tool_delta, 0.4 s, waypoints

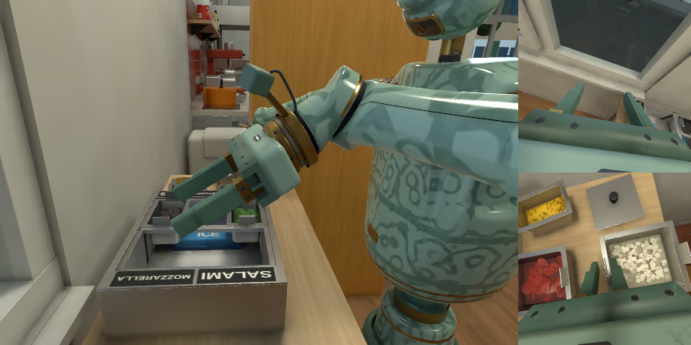R -87 410 1268, -52 85 -6, -12 0 99, 21. L -78 157 321, -85 50 -18, -22 -1 98, 72. Base. Camera 541, 1 34 94, 100 -2 0

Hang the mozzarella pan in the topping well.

R475496540498500502500 L500500500 B500500500
